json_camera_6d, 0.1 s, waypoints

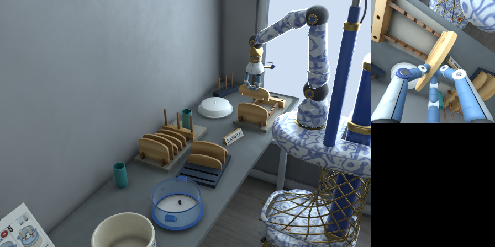R 358 -189 1941, 5 85 53, -54 47 -70, 5, tips 0 -14 147, 6 6 144, -7 6 144. Base. Camera 1133, -5 -84 -54
{"arm": {"position": [0.358, -0.189, 1.941], "rotation": [0.843, 0.248, -0.477, -0.535, 0.469, -0.702], "gripper": 0.005, "thumb": [0.000, -0.014, 0.147], "index": [0.006, 0.006, 0.144], "middle": [-0.007, 0.006, 0.144]}, "base": [0.000, 0.000, 0.000]}

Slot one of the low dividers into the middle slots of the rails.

{"arm": {"position": [0.375, -0.191, 1.967], "rotation": [0.875, 0.220, -0.431, -0.481, 0.492, -0.726], "gripper": 0.003, "thumb": [0.000, 0.008, 0.134], "index": [0.002, -0.010, 0.137], "middle": [-0.002, -0.009, 0.137]}, "base": [0.000, -0.001, 0.000]}
